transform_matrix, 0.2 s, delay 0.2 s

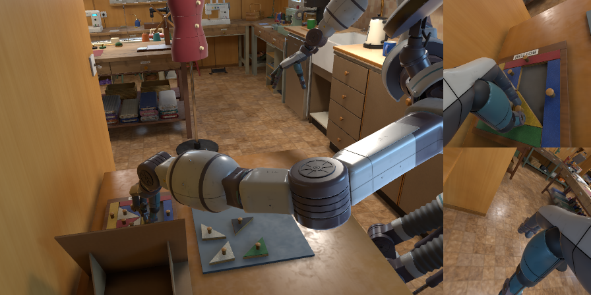R 560 -546 224, 0 0 -100, 100 0 0, 119, tips 21 -14 152, 30 130 154, 6 130 155. L 917 358 41, 2 6 -100, -85 53 1, 4, tips 21 -39 153, 24 -73 155, 8 -54 88. Base. Camera 433 1197 738, 24 -87 -44, -97 -25 -4
right matrix: 0.000 1.000 0.001 0.560 1.000 0.000 0.000 -0.546 0.000 0.001 -1.000 0.224; gripper: 0.119; thumb: 0.021 -0.014 0.152; index: 0.030 0.130 0.154; middle: 0.006 0.130 0.155
left matrix: -0.531 -0.847 0.020 0.917 -0.845 0.531 0.056 0.358 -0.058 0.013 -0.998 0.041; gripper: 0.004; thumb: 0.021 -0.039 0.153; index: 0.024 -0.073 0.155; middle: 0.008 -0.054 0.088
base: 0.000 0.000 0.000

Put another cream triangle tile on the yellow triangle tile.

left matrix: -0.524 -0.851 0.003 0.917 -0.851 0.524 0.024 0.358 -0.022 0.010 -1.000 0.051; gripper: 0.008; thumb: 0.021 -0.035 0.153; index: 0.023 -0.076 0.155; middle: 0.008 -0.054 0.089
